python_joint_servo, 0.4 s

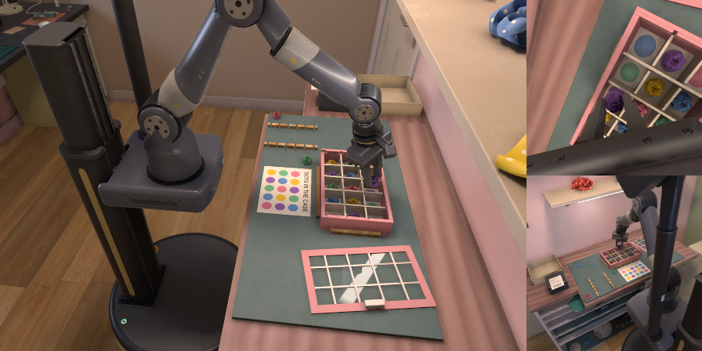R joints 5 40 82 4 42 38, 598 -37 90, 26 2 -96, -69 -69 -21, 28. Torso joints 500. Base. Camera 391 -794 734, -8 75 -66, 99 10 0
arm.servo_j([0.090, 0.705, 1.434, 0.072, 0.739, 0.663])
arm.gripper.move(0.028)
torso.move(0.500)
base.move(0.000, 0.000, 0.000)

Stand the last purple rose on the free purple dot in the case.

arm.servo_j([0.062, 0.751, 1.433, 0.073, 0.678, 0.681])
arm.gripper.move(0.026)
